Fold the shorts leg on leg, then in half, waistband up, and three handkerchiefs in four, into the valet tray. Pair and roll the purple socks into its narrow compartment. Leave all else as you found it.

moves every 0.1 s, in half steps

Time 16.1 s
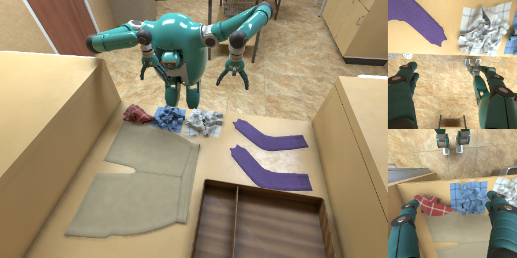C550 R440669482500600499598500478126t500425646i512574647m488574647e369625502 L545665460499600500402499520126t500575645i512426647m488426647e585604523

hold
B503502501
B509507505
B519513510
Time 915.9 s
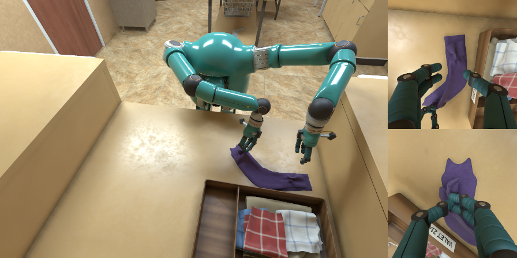C550 R555706387479594473581532549000t500497642i512501644m488503644e497640427 L604680362504599487479488403039t500529646i512472647m488472647e641610432

R509522509
R511520510
R511520510
R510518507
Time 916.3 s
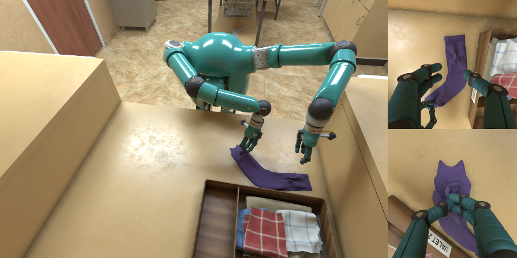C550 R557710389479594473581532549000t500497642i512501644m488503644e499643428 L604680362504599487479488403039t500529646i512472647m488472647e641610432

R510516507
R510514507
R506508505
hold
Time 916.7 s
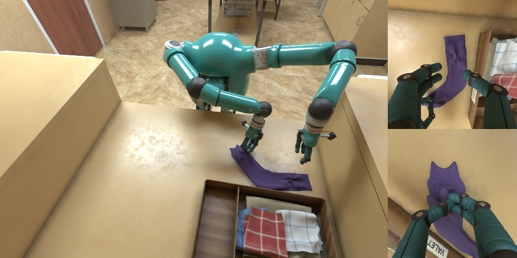C550 R559713390479594473581532549000t500497642i512501644m488503644e501645429 L604681362504599487479488403039t500529646i512472647m488472647e641610432

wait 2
Rt500513493i500492496m500490495
Rt500504498i500500499m500498499
Rt500493502i500509502m500507502
Rt500488503i500512502m500511502
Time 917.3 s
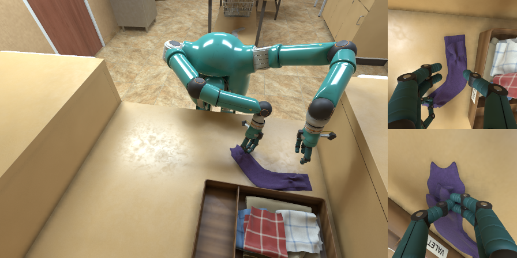C550 R559713390479594473581532549000t500496642i512504644m488504644e501645429 L604680362504599487479488403039t500529646i512472647m488472647e641610432

Rt500488503i500510502m500511502
Rt500493502m500506501
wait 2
R502500501t500495500i500506500m500505500
R505500503
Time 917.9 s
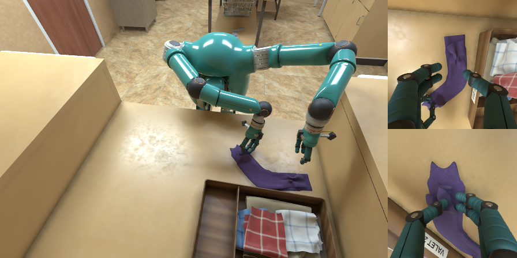C550 R559713390479594473581532549014t500484645i512515646m488515646e501645429 L604680362504599487479488403039t500529646i512472647m488472647e641610432

R509498505t500493500i500507500m500507500
R509496505
R507496504
hold
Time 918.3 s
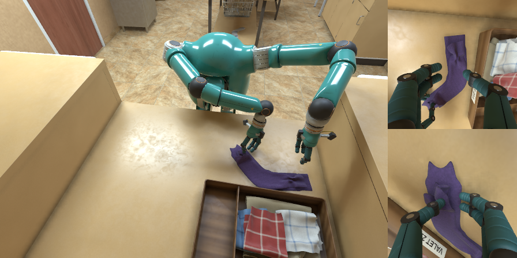C550 R561712391479594473581532549027t500477645i512521646m488521646e503645430 L604680362504599487479488403039t500529646i512472647m488472647e641610432

hold
hold
hold
R502482501t500499500i500501500m500501500
R505464503i500502500
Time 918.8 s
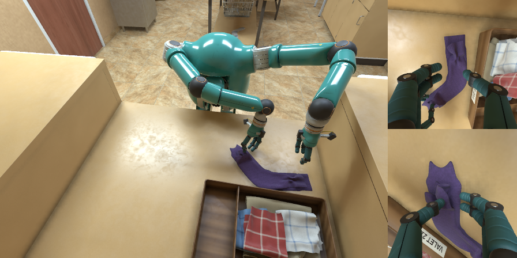C550 R561710391479594473581532549028t500476645i512522646m488522646e503644430 L604681362504599487479488403039t500529646i512472647m488472647e641610432

R504456504501500498500m500501500
R499460506504500497500e492472498
R491460509506500496500
R484460514508500493500
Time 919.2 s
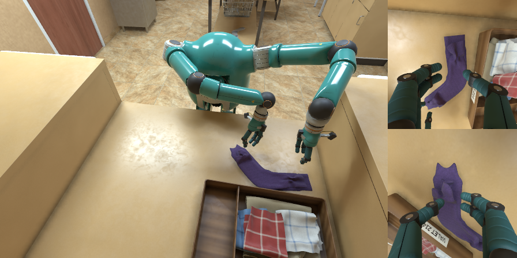C550 R560701393482595475582528550030t500476646i512523646m488523646e501638429 L604680362504599487479488403039t500529646i512472647m488472647e641610432

R475464519510500494500
R468464519510500494500
R463468524510500494500
R458472526510500494500
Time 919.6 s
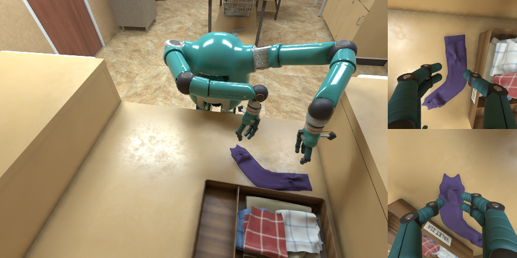C550 R553694398487597482583521551030t500476646i512523646m488523646e490635426 L604681362504599487479488403039t500529646i512472647m488472647e641610432

R452478527509502496500
R456484525506502496500
R472492515504500497500
hold
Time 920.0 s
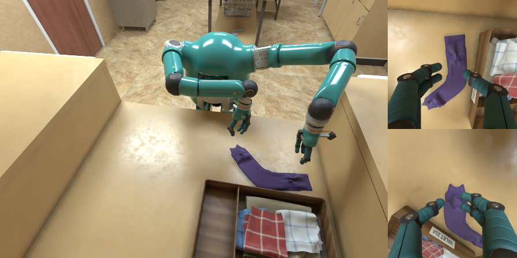C550 R546691402490598485584516552030t500476646i512523646m488523646e479634423 L604680362504599487479488403039t500529646i512472647m488472647e641610432

hold
R502500501
R500500500502502501500
R498500499502510496500
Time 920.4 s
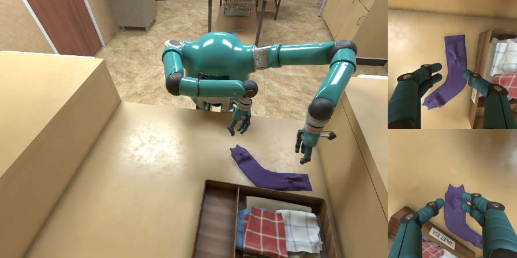C550 R546691402489598486584516551030t500476646i512523646m488523646e479634423 L604681362504599487479488403039t500529646i512472647m488472647e641610432

R498502499504520493500t500499500m500501500
R496504500504526488500
R496506500504528488500e481504497
R496506500505528489500
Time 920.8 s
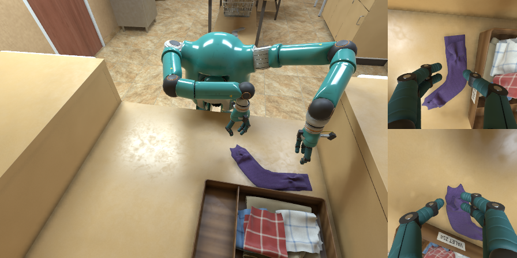C550 R545692402495599491594508534031t500475646i512523646m488523646e476635423 L604681362504599487479488403039t500529646i512472647m488472647e641610432

R497506501505530489500i500501500m500501500
R498506499504532488500
R498506499505532487500t500499500
R497508501506532488500
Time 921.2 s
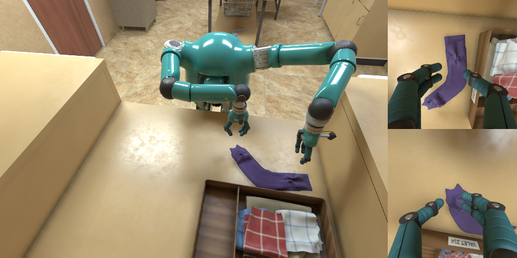C550 R545693402501600494599499514032t500475646i512524646m488524647e472638422 L604680362504599487479488403039t500529646i512472647m488472647e641610432

R496510500506534488500i500501500
R498510499505534487500
R498508499505534487500m500501500
R498510499504534488500
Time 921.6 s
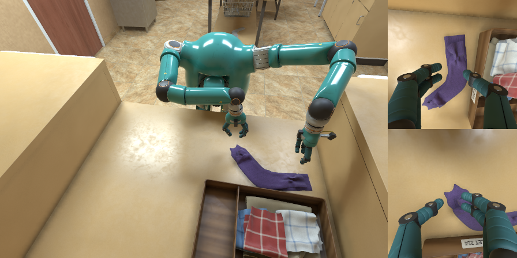C550 R545695402510599497599490489033t500474646i512525646m488524647e467642422 L604680362504599487479488403039t500529646i512472647m488472647e641610432

R498510499501536489500t500499500
R499512502496536489500
R500512500494536490500i500501500m500501500
R500512500496534491500
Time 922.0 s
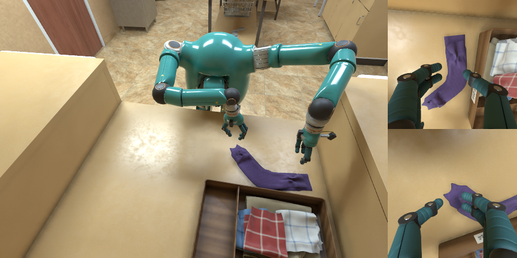C550 R545698402517598490590481460035t500473646i512525646m488525647e462645422 L604680362504599487479488403039t500529646i512472647m488472647e641610432

R503512499496534491500t500499500
R504514497495534493500
R504514497495534493500i500501500e496504500
R504514497495534493500
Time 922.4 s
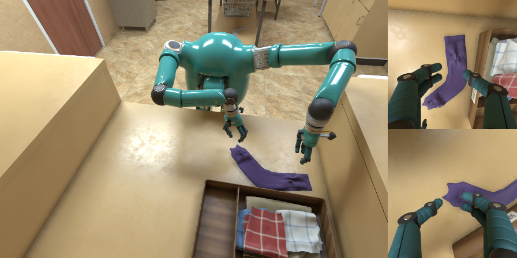C550 R546700401519596482576474440036t500473646i512526646m488526647e461647423 L604681362504599487479488403039t500529646i512472647m488472647e641610432

R502512496495532493500
R504514497495530493500
R504514497496530494500t500499500m500501500
R504512496496528494500
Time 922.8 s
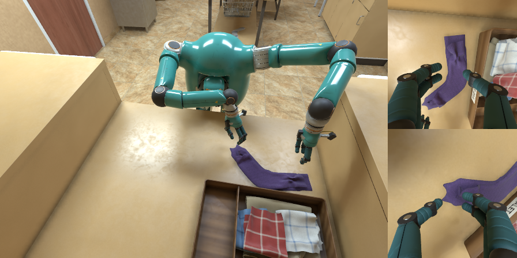C550 R546703400519595475559468425037t500472646i512526647m488526647e461649423 L604680362504599487479488403039t500529646i512472647m488472647e641610432

R504510497496524496500
R503508499497514496500
hold
hold
hold
